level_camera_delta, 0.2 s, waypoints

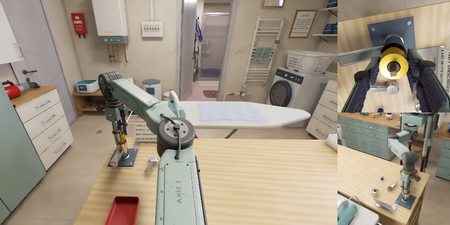R -222 409 585, 0 100 0, 18 0 98, 42. Camera 547, 0 45 89, 100 0 0

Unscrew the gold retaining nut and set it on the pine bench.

R499499501500470501491
